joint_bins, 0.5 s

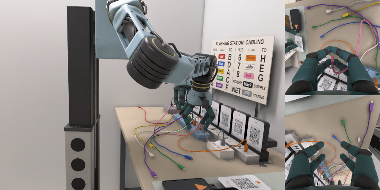R joints 21 58 -50 129 58 -81 -123, 332 -166 157, 1 21 -98, -100 0 -1, 39, tips 19 -28 131, 19 27 131, -19 28 131, -19 -27 131. L joints 13 31 -45 126 46 -89 -17, 317 28 173, 0 -41 -91, -23 89 -40, 0, tips 18 3 131, 19 -6 133, -19 -8 129, -19 9 129. Torso joints 840. Base. Camera 118 -999 407, 2 98 -18, 100 -1 3

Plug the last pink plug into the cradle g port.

128 128 128 128 128 128 128 89 128 128 128 128 128 128 128 128 128 128 128 128 128 128 128 128 128 128 128 0 128 146 138 128 102 149 128 104 143 128 152 144 128 128 127 122
